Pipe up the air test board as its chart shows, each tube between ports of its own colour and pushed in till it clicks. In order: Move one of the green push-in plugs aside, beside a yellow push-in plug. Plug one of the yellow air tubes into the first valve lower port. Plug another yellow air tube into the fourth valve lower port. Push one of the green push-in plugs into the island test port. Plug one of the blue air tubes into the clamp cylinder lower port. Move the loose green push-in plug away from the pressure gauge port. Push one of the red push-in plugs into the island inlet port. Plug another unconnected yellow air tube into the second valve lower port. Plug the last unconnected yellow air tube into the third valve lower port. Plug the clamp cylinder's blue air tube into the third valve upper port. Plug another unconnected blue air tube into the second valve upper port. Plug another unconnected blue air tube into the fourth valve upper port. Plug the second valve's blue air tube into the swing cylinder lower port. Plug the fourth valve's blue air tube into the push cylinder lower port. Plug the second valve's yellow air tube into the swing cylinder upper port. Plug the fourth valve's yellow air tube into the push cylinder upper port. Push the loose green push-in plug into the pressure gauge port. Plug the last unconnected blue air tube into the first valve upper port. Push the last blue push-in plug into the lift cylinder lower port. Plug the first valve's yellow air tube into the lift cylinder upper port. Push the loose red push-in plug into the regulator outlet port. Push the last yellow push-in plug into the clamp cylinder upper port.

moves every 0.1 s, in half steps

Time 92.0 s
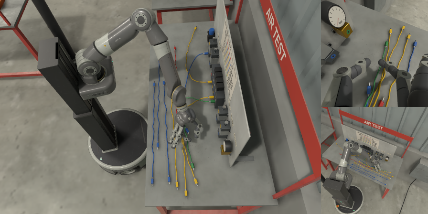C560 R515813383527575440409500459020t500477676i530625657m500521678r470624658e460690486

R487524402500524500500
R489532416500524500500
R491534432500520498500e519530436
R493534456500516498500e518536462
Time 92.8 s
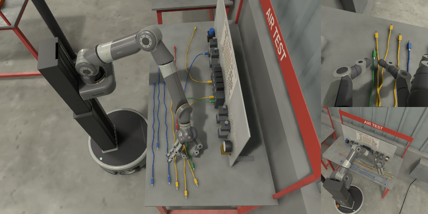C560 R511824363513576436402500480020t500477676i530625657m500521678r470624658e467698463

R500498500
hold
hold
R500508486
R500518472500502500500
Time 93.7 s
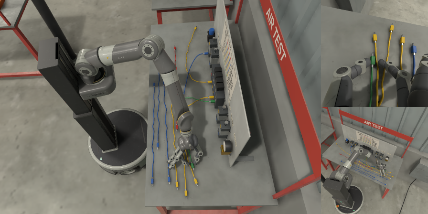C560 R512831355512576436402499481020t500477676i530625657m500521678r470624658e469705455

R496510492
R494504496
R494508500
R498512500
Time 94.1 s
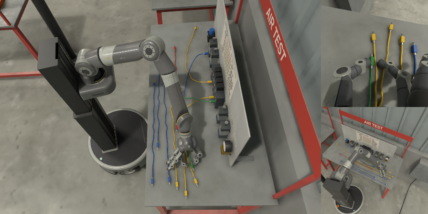C560 R511833354512575435402500482020t500477676i530625657m500521678r470624658e470707455

R500514500
R498514500500502500500r500501499
R498510500
Rr500500499
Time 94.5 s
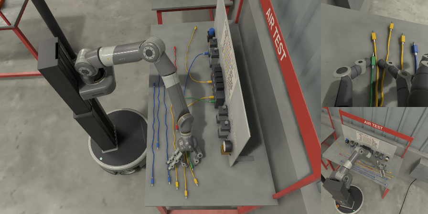C560 R511834354510576435402498482020t500477676i530625657m500521678r470625656e470708454

hold
R498508500r500501498
Rr500500499
Rt500503500m500497500
Rt500504500m500496500
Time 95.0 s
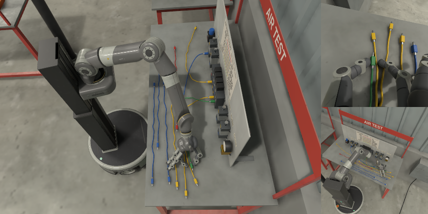C560 R511834354510576435402498482020t500477676i530625657m500520678r470624657e470708454

R500508500t500504500
Rt500504500m500496500r500501499
Rt500504500m500496500
Rt500502500m500496500
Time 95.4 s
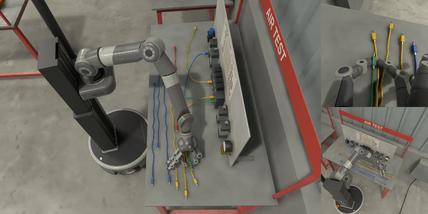C560 R511834354510576435402498482012t500480676i530625657m500516678r470624657e470708454

Rt500506498i500499501m500491497
Rt500518492i500496503m500474487r500497503
Rt500529486i500493506m500459476r500493506
Rt500531484i500493506m500457472r500489509
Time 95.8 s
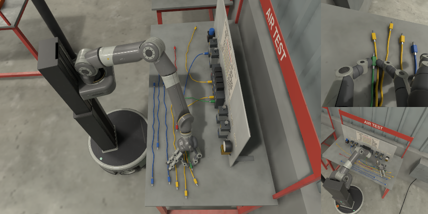C560 R511834354510576435402497482007t500482675i530621660m500513677r470624657e470708454

Ri500492506r500490508
Ri500492506r500492507
Ri500492506
Ri500492505
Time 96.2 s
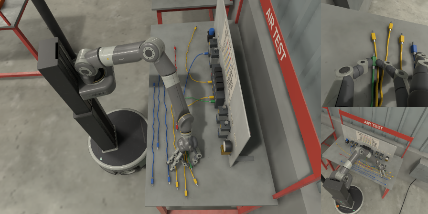C560 R510834354509576435402497483006t500483675i530612667m500513677r470623658e469708454

Rr500490508
Ri500508494r500504496
Ri500516488r500503497
Ri500516488
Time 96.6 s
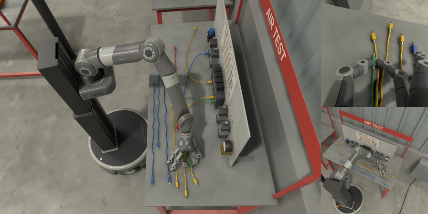C560 R511834354510576435402497483006t500483675i530615665m500513677r470626656e470708454

Ri500511490
hold
hold
Ri500506495
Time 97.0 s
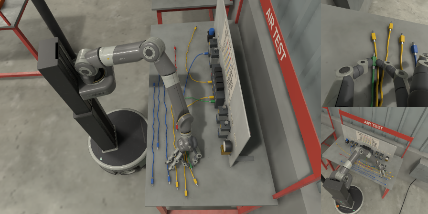C560 R511834354510575435402498483006t500483675i530621660m500513677r470627655e470708454

hold
hold
hold
R504490500500498496500
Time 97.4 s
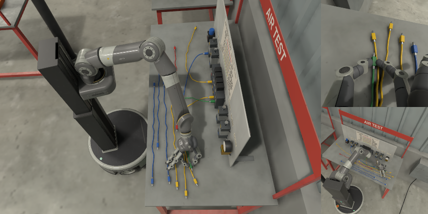C560 R511834354510575435402498483006t500483675i530627655m500513677r470627655e470708454

R510472496500496496500
R530464482500490498500
R550470469500484502500
R571484455500478504500
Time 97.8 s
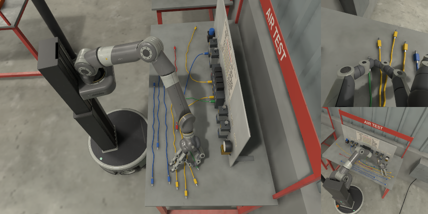C560 R517828350515575436403498475000t500489673i530627655m500505673r470626655e467703449

R581494449498472504500i500499500
R577498445498472502500
R546498465500484500500i500501499
R514498486i500505495
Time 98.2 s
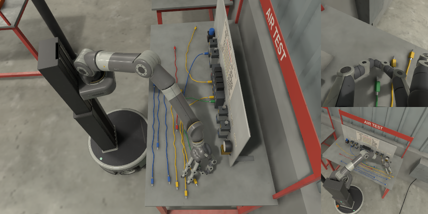C560 R532827340523576439409495459000t500489673i530622659m500505673r470626655e463707431

R502500502500498498500
Ri500504496
hold
R500500500t500514493i500502498m500476485r500499501
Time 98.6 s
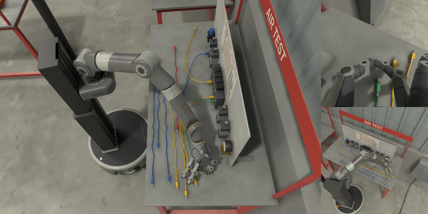C560 R532827340524575439409496458000t500489673i530624657m500505673r470626655e463707431

R496492508t500487503m500518505
R490484516t500486503r500499501
R480484528500502498500
R471490542t500493501
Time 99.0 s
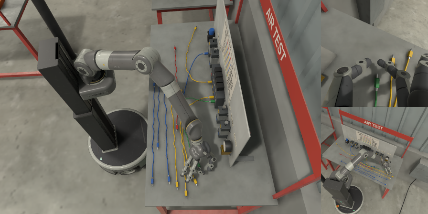C560 R531825342525575439409496459016t500479675i530624658m500518677r470625656e464703436

R465496556502502498500t500498500
R461498562502502498500
R459500558500504498500m500499500
R463502552500504498500
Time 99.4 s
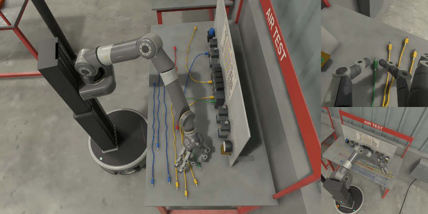C560 R523824355526575440408499460024t500475676i530623658m500522678r470625657e467701457

R474500540t500501500
R480500528
R486500516500502500500
hold
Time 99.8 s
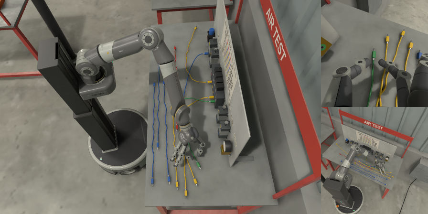C560 R517824363526575439408500461022t500476676i530623658m500521678r470625657e469703468

hold
hold
R506510488
R512520478502502500500
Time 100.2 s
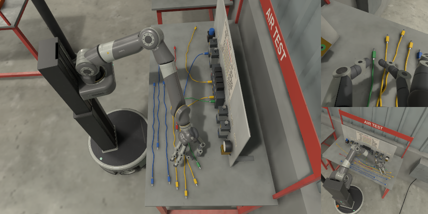C560 R517824362525575439408500462022t500476676i530623658m500521678r470625657e469703467

R512528470502504500500
R512532470500504500500
R510534480500504500500
R508530490500504500500
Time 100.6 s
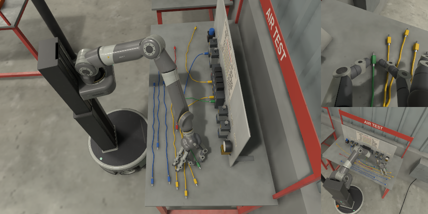C560 R520832356523576439406500465022t500476676i530623658m500521678r470625657e470708457

R504522492
R500516498
R498512498r500498502
hold
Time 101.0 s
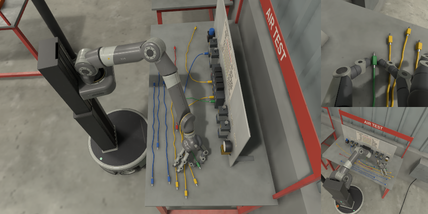C560 R521834355522576438406499465021t500477675i530623658m500521678r470627655e470710455

Rr500497503
hold
Rt500500501r500496503
Rr500496504
Rt500504501i500501499m500495500r500497502
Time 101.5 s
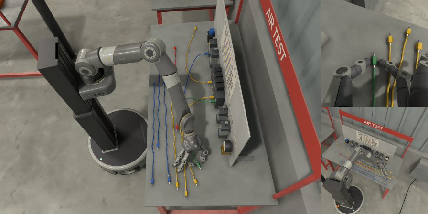C560 R521834355522576438406499466022t500476676i530623658m500521678r470626655e470710455

Rt500505500r500498502
Rt500506500m500494500
Rt500506500m500494500
Rt500506500m500494500
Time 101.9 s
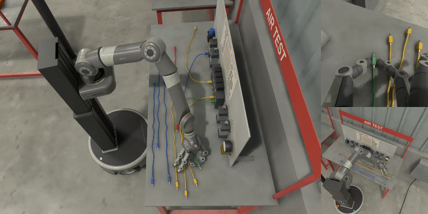C560 R521834355522576438406499465013t500480676i530622659m500516678r470628654e470710455

Rt500502499m500498499
Rt500513495i500501499m500482492r500495504
Rt500525489i500497502m500465481r500493507
Rt500534482i500494505m500454470
